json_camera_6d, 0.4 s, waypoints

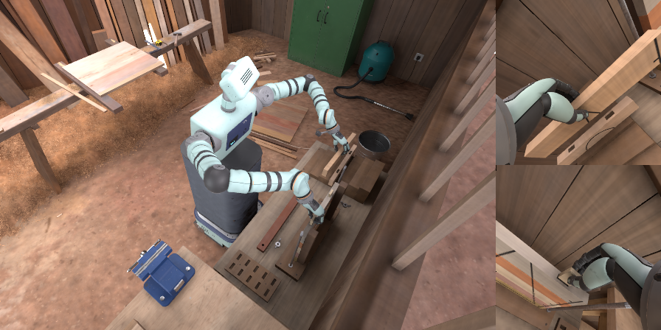R 260 209 1072, 2 64 77, 76 49 -43, 6, tips 12 30 104, 18 48 105, 4 49 105. L 469 -70 1405, 9 69 72, -80 -38 47, 17, tips 12 -33 104, 18 -62 105, 3 -63 105. Base. Camera 1286, 0 -64 -77
{"right": {"position": [0.260, 0.209, 1.072], "rotation": [0.652, -0.594, 0.472, 0.758, 0.492, -0.427], "gripper": 0.006, "thumb": [0.012, 0.030, 0.104], "index": [0.018, 0.048, 0.105], "middle": [0.004, 0.049, 0.105]}, "left": {"position": [0.469, -0.070, 1.405], "rotation": [-0.599, 0.616, -0.512, -0.796, -0.385, 0.468], "gripper": 0.017, "thumb": [0.012, -0.033, 0.104], "index": [0.018, -0.062, 0.105], "middle": [0.003, -0.063, 0.105]}, "base": [0.000, 0.000, 0.000]}

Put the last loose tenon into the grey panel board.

{"right": {"position": [0.260, 0.216, 1.080], "rotation": [0.652, -0.593, 0.472, 0.758, 0.492, -0.428], "gripper": 0.000, "thumb": [0.012, 0.038, 0.102], "index": [0.018, 0.044, 0.104], "middle": [0.004, 0.046, 0.103]}, "left": {"position": [0.469, -0.070, 1.405], "rotation": [-0.599, 0.616, -0.512, -0.795, -0.384, 0.469], "gripper": 0.002, "thumb": [0.012, -0.047, 0.099], "index": [0.018, -0.055, 0.104], "middle": [0.003, -0.056, 0.103]}, "base": [0.000, 0.000, 0.000]}
